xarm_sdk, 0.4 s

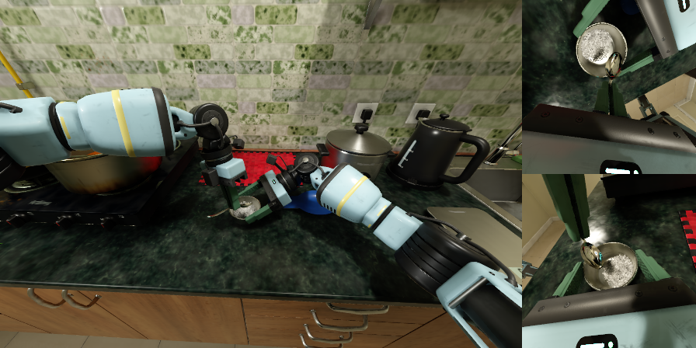R 575 62 41, -30 84 -46, 94 33 -1, 91. L 534 87 91, -18 -21 -96, -58 -76 27, 5. Camera 219 4 414, 81 3 -58, 4 -100 0
right.set_servo_cartesian([575.4, 61.5, 41.3, -178.9, -62.6, 108.3])
right.set_gripper_position(701)
left.set_servo_cartesian([533.8, 86.7, 91.2, 164.2, 0.9, -37.6])
left.set_gripper_position(35)

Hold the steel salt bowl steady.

right.set_servo_cartesian([575.3, 61.4, 41.6, -178.9, -62.6, 108.3])
right.set_gripper_position(655)
left.set_servo_cartesian([538.7, 83.2, 84.5, 162.8, 2.5, -39.0])
left.set_gripper_position(33)
